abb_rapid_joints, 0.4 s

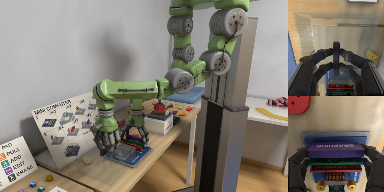R joints -23 -16 30 75 149 103 40, 401 -54 50, 5 4 -100, -66 75 0, 103, tips 19 -61 148, 18 58 147, -18 70 147, -18 -73 146. L joints -5 16 37 39 144 112 -80, 589 151 148, 0 -1 -100, 66 -75 0, 8, tips 18 12 146, 18 -12 146, -18 -12 146, -18 12 146. Torso joints 834. Base. Camera 728 961 616, -33 -90 -28, -94 34 1
T_ROB_R: MoveAbsJ [-23.4,-16.2,30.3,74.7,149.0,102.7,39.9], vmax, fine, tool0;
T_ROB_R: g_MoveTo 102.9;
T_ROB_R: Set_thumb [18.6,-60.5,147.7];
T_ROB_R: Set_index [18.4,58.3,146.9];
T_ROB_R: Set_middle [-18.4,69.9,147.5];
T_ROB_R: Set_ring [-18.4,-72.6,146.1];
T_ROB_L: MoveAbsJ [-5.2,15.8,37.4,38.8,143.7,112.0,-80.1], vmax, fine, tool0;
T_ROB_L: g_MoveTo 8.1;
T_ROB_L: Set_thumb [18.4,12.2,146.1];
T_ROB_L: Set_index [18.4,-11.9,146.1];
T_ROB_L: Set_middle [-18.4,-11.8,146.2];
T_ROB_L: Set_ring [-18.4,12.4,146.0];
Set_torso [834.0];
Set_base [0.0,0.0,0.0];

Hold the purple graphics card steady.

T_ROB_R: MoveAbsJ [-22.1,-19.8,29.6,79.3,153.5,96.7,41.3], vmax, fine, tool0;
T_ROB_R: g_MoveTo 87.9;
T_ROB_R: Set_thumb [18.4,-16.1,144.4];
T_ROB_R: Set_index [18.4,-7.4,131.0];
T_ROB_R: Set_middle [-18.4,-0.2,143.3];
T_ROB_R: Set_ring [-18.4,-4.2,144.7];
T_ROB_L: MoveAbsJ [-5.2,15.7,37.6,38.8,143.6,112.2,-80.2], vmax, fine, tool0;
T_ROB_L: g_MoveTo 0.0;
T_ROB_L: Set_thumb [18.4,-4.1,138.5];
T_ROB_L: Set_index [18.4,12.4,133.7];
T_ROB_L: Set_middle [-18.4,12.5,133.8];
T_ROB_L: Set_ring [-18.4,-8.7,136.0];
Set_base [-0.1,0.0,0.0];
